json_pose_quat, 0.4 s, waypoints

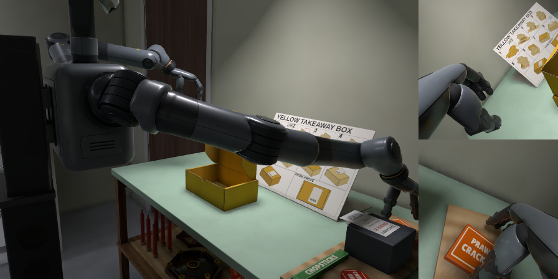R 751 -493 856, -1 -2 -100, 92 -40 0, 94, tips 17 -8 123, 28 100 125, 6 105 125, -18 105 121. L 514 270 1117, 19 -9 -98, -91 37 -20, 40, tips 17 -19 124, 26 -75 125, 6 -75 124, -15 -75 121. Base. Camera -138 -884 1261, 53 82 -23, 84 -54 2
{"right": {"position": [0.751, -0.493, 0.856], "rotation": [0.007, 0.837, 0.547, -0.008], "gripper": 0.094, "thumb": [0.017, -0.008, 0.123], "index": [0.028, 0.100, 0.125], "middle": [0.006, 0.105, 0.125], "ring": [-0.018, 0.105, 0.121]}, "left": {"position": [0.514, 0.270, 1.117], "rotation": [0.054, -0.553, 0.827, -0.088], "gripper": 0.040, "thumb": [0.017, -0.019, 0.124], "index": [0.026, -0.075, 0.125], "middle": [0.006, -0.075, 0.124], "ring": [-0.015, -0.075, 0.121]}, "base": [0.000, 0.000, 0.000]}

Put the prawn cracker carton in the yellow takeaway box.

{"right": {"position": [0.748, -0.494, 0.830], "rotation": [0.007, 0.840, 0.542, -0.007], "gripper": 0.077, "thumb": [0.017, 0.002, 0.123], "index": [0.028, 0.098, 0.125], "middle": [0.006, 0.097, 0.125], "ring": [-0.018, 0.098, 0.121]}, "left": {"thumb": [0.017, -0.018, 0.124], "ring": [-0.015, -0.076, 0.121]}}
